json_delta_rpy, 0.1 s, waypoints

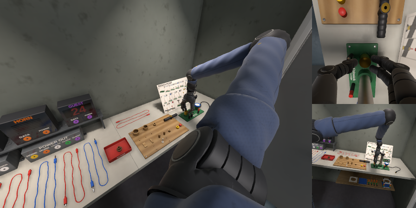R 311 -956 66, 1 -1 -100, 91 -42 1, 33, tips 0 -28 176, 15 28 177, -15 26 177. Base. Head -57 33. Camera 99 -86 701, 45 -70 -55, -84 -54 0

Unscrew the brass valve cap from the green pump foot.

{"arm": {"position": {"x": 0.5, "y": 0.8, "z": -0.8}, "rotation": {"roll": -0.1, "pitch": 0.1, "yaw": -13.4}, "thumb": {"thumb_x": 0.0, "thumb_y": -0.6, "thumb_z": -0.1}, "index": {"index_x": 0.0, "index_y": -0.6, "index_z": 0.4}, "middle": {"middle_x": 0.0, "middle_y": 0.2, "middle_z": 0.0}}}
